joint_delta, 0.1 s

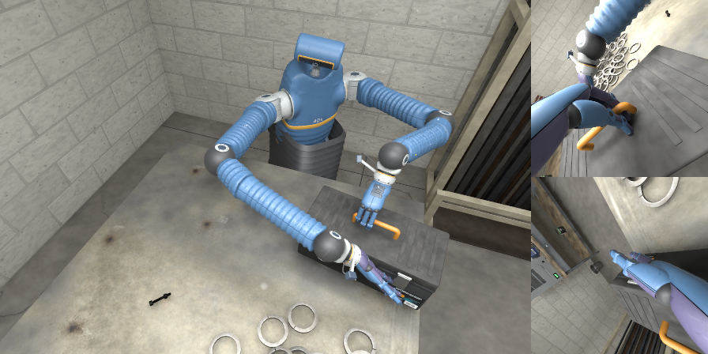R joints -61 134 68 74 158 -34 112, 1003 -252 256, 50 83 25, 23 15 -96, 55, tips 78 101 99, 37 164 107, 6 177 111, -31 171 99. L joints 107 9 -76 80 84 -71 19, 775 -227 209, 0 0 -100, -58 81 1, 6, tips 13 -30 144, 22 -52 141, 6 -50 141, -10 -63 137. Torso joints 222. Camera 1226 -784 1086, -63 27 -72, 41 91 -1

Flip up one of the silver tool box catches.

R478501528496517517477501t500500500i500500500r505489516 L487506493513488515501494t502491500i499505500m500500500r500500500 T498
